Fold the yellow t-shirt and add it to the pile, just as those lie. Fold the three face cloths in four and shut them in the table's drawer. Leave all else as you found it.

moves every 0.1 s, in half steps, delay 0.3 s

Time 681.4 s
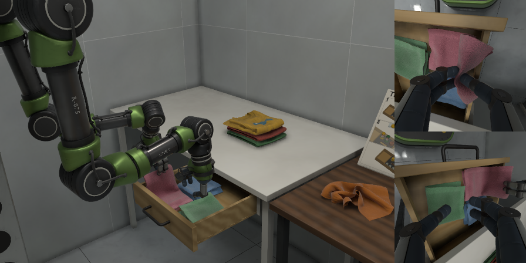C523 R489665524471583548448444565030t500476646i512523647m488523647e432610450 L457674573517598491439518577001t500508643i512490645m488490645e376609539

R504500482 L513526477524500519500
L514532476524500519500
L516538477520500516500t500482490
L514540478517500514500
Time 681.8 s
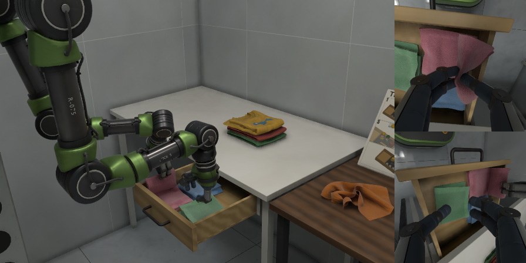C523 R491665517470581550449442563030t500476646i512523647m488523647e430610448 L459677570505600505438499579001t500509643i512491645m488490645e383608539

L511538483514502511500m500515493
L508534486512502507500
L505524491508500503500
hold
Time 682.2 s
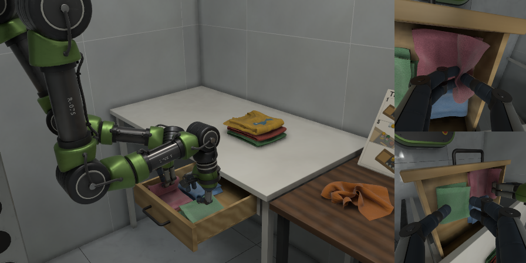C523 R492665517470581550449442563030t500476646i512523647m488523647e430610448 L462683567496598518439483578001t500509643i512491645m488491645e394604537

hold
hold
hold
L497500500500498500500
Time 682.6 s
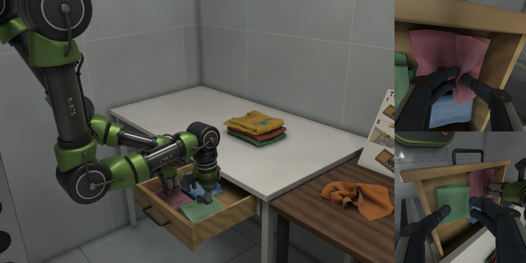C523 R492665516470581550449442563030t500476646i512523647m488523647e430610448 L463689564491597525440475576001t500509643i512491645m488491645e401602536

L498500499500496500500
L501498498497496498500t500487494i500511496m500511496
L504498495494498495500t500499499i500501499m500501499
L503496492491500493500t500506502i500494501m500494501
L503496492489500491500t500509502i500492501m500493501
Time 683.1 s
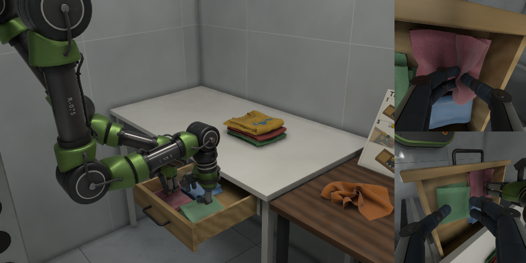C523 R492665517470581550449442563030t500476646i512523647m488523647e430610448 L463689564491597524439476576001t500509643i512491645m488491645e401602536

L502496494487500490500t500510502i500491501m500491501
L504496495487500490500m500494501
L502496494487500490500t500505500i500495500m500495500
L503496492487500490500t500504500i500496500m500496500
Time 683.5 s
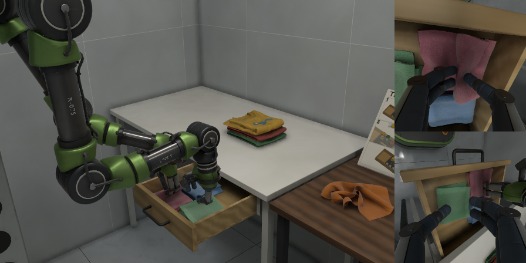C523 R492665517470581550449442563030t500476646i512523647m488523647e430610448 L464689563496598518438483576014t500516645i512485646m488485646e399602536

L503496492489500489500t500503500i500496500
L503496492490500490500t500504500i500496500m500496500
L502496494492500494500t500504500i500496500m500496500
L505496494494500495500t500504500i500496500m500496500
